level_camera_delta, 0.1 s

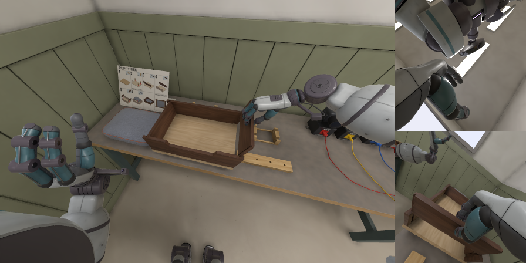R 244 434 427, -28 95 11, -94 -29 19, 9, tips 21 40 153, 34 71 154, 12 70 154. L -264 193 172, 14 -84 53, -22 49 84, 69, tips 21 -13 153, 34 -103 154, 9 -103 154. Base. Head 5 50. Camera 1525, 0 77 64, 100 0 0

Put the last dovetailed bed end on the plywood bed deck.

R496500497500500500491t500536485i496481491m496486493 L500500500500500500499t500499500i500500500m500500500 B500500500 E500500
